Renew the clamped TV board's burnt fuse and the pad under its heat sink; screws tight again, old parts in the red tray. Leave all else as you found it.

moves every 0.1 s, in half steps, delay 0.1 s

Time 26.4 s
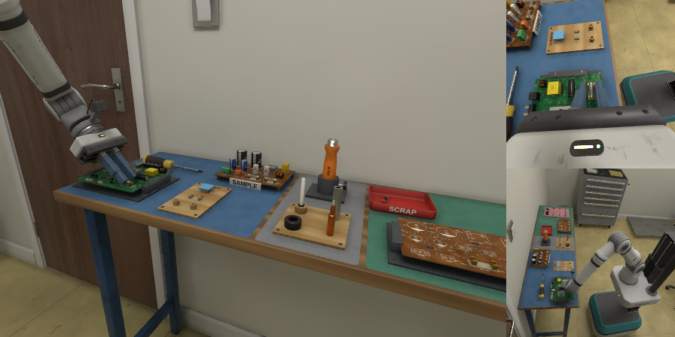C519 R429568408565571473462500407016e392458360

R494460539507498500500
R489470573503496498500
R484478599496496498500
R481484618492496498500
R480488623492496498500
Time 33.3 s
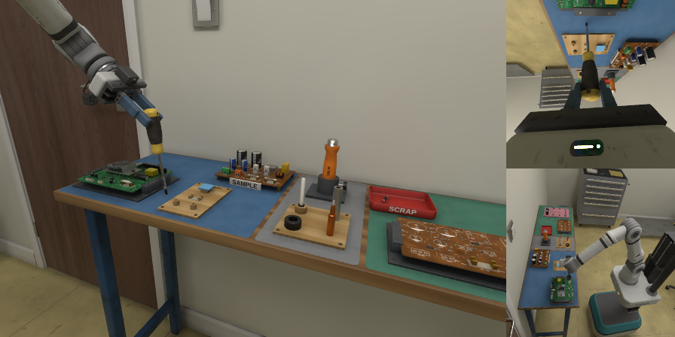C519 R447534408571567480527500596033e398446342

R502510499508500532500
R501512497511500540500
R498512501509500541500
R497514502510500543507
R498514501510500543500
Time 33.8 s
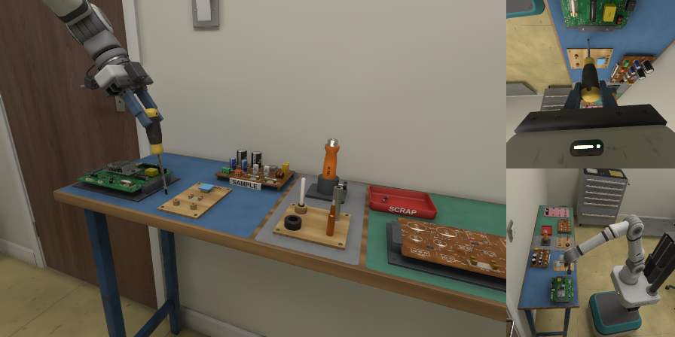C519 R447535408551585486527500596033e401443336

R500512500512500542500
R502512499511500545500
R503512498512500546500
R504510500511500545500
R506514499507498531500
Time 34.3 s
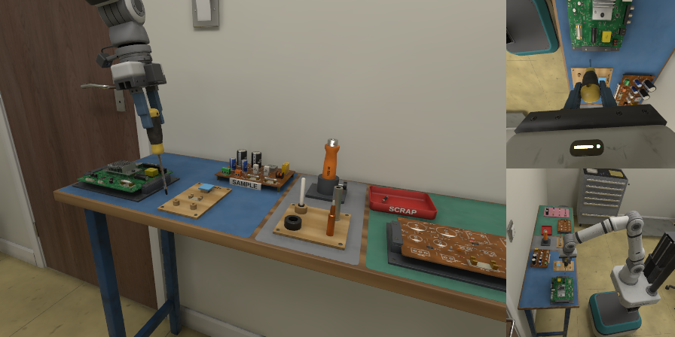C519 R447536408516599496528500596033e406442331

R509518499503498517500
R510522496501500509500
R510522496503500508507
R510522496503500508500
R508520497501500506500
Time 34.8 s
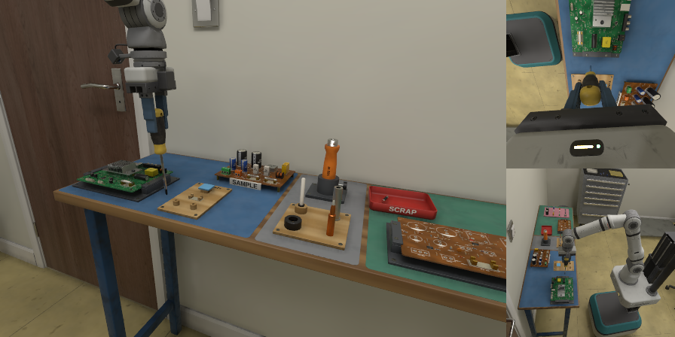C519 R449539407502600500527499596032e410442331

hold
R503514501
hold
hold
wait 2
R500498500498500501490
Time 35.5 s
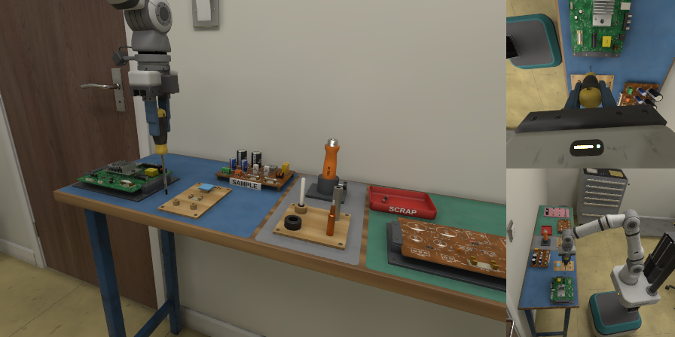C519 R450540407500600500527500596032e412443332

R500486500498504501500
R500474500500524500500
R499466498502544499500
R496448500500556500500
R490432506500558500500
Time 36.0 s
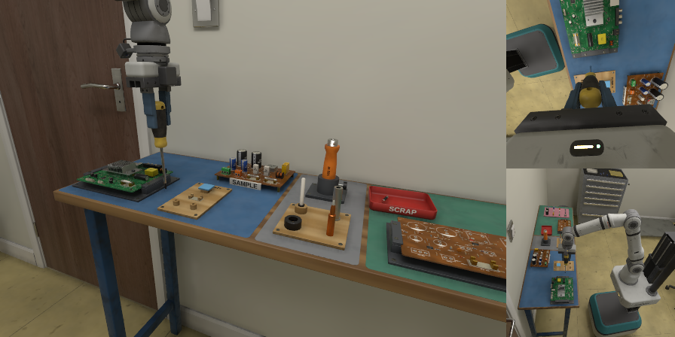C519 R450535407500600500547500588031e411442330

R466440521500558500500
R439460538500558500500
R420480550500560500500
R417492552501560502500
R421500547501560502500
